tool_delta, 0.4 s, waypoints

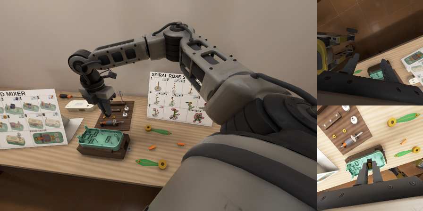R -224 325 323, 0 100 0, 97 0 -26, 13. L -346 204 -21, 0 100 0, -71 0 71, 60. Base. Head -45 42. Camera 549, 0 67 74, 100 0 0

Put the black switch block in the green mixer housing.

R501501500500500500488 L499501500500500500500 B500500575 E500500
